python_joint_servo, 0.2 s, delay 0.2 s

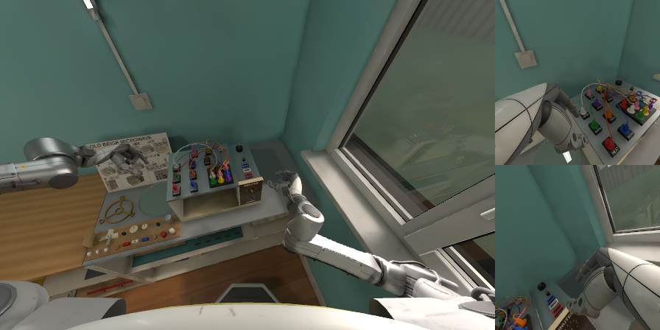R joints 11 37 -59 129 -34 -74 142, 520 -101 1115, 62 61 -50, 70 -71 0, 21, tips 14 24 134, 16 77 136, 7 47 80, -11 44 71. L joints 44 100 -74 123 70 -12 58, 543 404 1156, 0 -49 -87, -100 0 0, 21, tips 14 -25 134, 16 -77 136, 7 -47 80, -11 -43 71. Torso joints 940. Base. Head 0 49. Camera 132 2 1636, 66 0 -75, 0 -100 0
right.servo_j([0.199, 0.643, -1.031, 2.257, -0.588, -1.289, 2.481])
right.gripper.move(0.021)
right.move_thumb(0.014, 0.024, 0.134)
right.move_index(0.016, 0.077, 0.136)
right.move_middle(0.007, 0.047, 0.080)
right.move_ring(-0.011, 0.044, 0.071)
left.servo_j([0.774, 1.740, -1.294, 2.143, 1.222, -0.212, 1.014])
left.gripper.move(0.021)
left.move_thumb(0.014, -0.025, 0.134)
left.move_index(0.016, -0.077, 0.136)
left.move_middle(0.007, -0.047, 0.080)
left.move_ring(-0.011, -0.043, 0.071)
torso.move(0.940)
base.move(0.000, 0.000, 0.000)
head.move(0.001, 0.850)

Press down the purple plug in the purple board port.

finish()
